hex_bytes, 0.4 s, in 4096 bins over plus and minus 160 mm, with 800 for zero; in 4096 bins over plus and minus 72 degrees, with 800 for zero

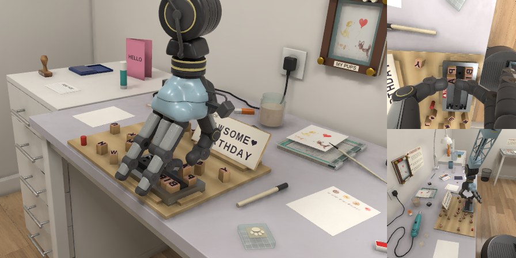R 1 343 655, 1 100 0, -75 0 -66, 12, tips 0 -19 158, 30 115 165, 0 16 160, -30 116 164. Base. Camera 399, 2 38 92, 100 -5 0

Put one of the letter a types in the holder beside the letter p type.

80281684B800800800FFF800800800800800800800800800800800800800800800
